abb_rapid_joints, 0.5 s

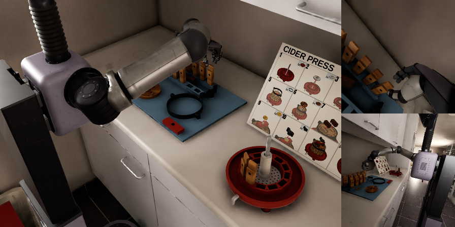R joints 111 19 58 83 -104 -53 73, 613 -10 127, 0 0 -100, 100 -1 0, 26, tips 12 20 104, 20 59 105, 6 59 105, -8 34 55. Torso joints 840. Base. Camera -236 -894 868, 46 63 -63, 78 -63 -7
MoveAbsJ [111.2,19.4,58.5,83.0,-103.6,-53.2,72.8], vmax, fine, tool0;
g_MoveTo 25.8;
Set_thumb [12.5,20.5,104.2];
Set_index [19.5,59.0,105.4];
Set_middle [5.5,58.6,105.3];
Set_ring [-8.2,34.1,55.0];
Set_torso [840.3];
Set_base [0.0,0.0,0.0];

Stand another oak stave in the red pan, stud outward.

MoveAbsJ [109.1,18.7,56.7,82.7,-106.1,-51.0,75.3], vmax, fine, tool0;
g_MoveTo 24.8;
Set_thumb [12.6,22.4,104.2];
Set_index [19.5,57.0,105.4];
Set_middle [5.5,56.7,105.2];
Set_ring [-8.2,34.2,54.7];
Set_base [0.1,0.0,0.0];
